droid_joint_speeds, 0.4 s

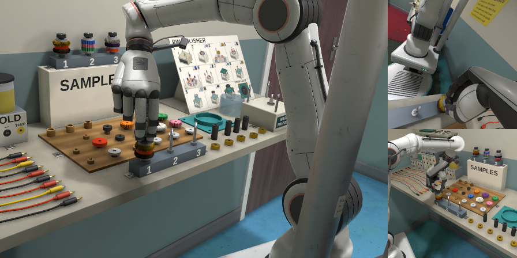R joints -18 17 87 -25 133 171, 453 199 100, 0 0 -100, -93 38 0, 16, tips 22 46 176, 34 84 178, 8 82 177, -15 61 79, -31 59 72. Torso joints 394. Base. Camera -360 558 463, 80 -49 -36, -49 -87 10

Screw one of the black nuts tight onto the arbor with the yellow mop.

[-0.11, 0.09, -0.12, -0.44, 0.33, -0.60, 0.86, -0.006, -0.044, 0.011, 0.004, 0.025, 0.007, 0.000, 0.018, 0.006, 0.000, 0.000, 0.000, 0.000, 0.000, 0.000, 0.000, 0.000, 0.000, 0.000]
